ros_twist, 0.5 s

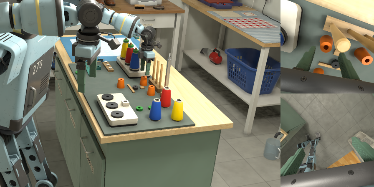R 400 -407 432, 0 0 -100, 0 -100 0, 110. L 447 562 97, -1 -1 -100, 56 -83 0, 54. Base. Camera 714 -1513 936, -12 90 -42, 98 17 8

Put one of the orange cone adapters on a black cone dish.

right_twist: {linear: {x: 0.000, y: 0.000, z: 0.000}, angular: {x: 0.00, y: 0.00, z: 0.00}}
right_gripper: {position: 0.110}
left_twist: {linear: {x: -0.001, y: 0.005, z: -0.012}, angular: {x: 0.00, y: 0.00, z: 0.00}}
left_gripper: {position: 0.054}
cmd_vel: {linear: {x: 0.000, y: 0.000}, angular: {z: 0.000}}
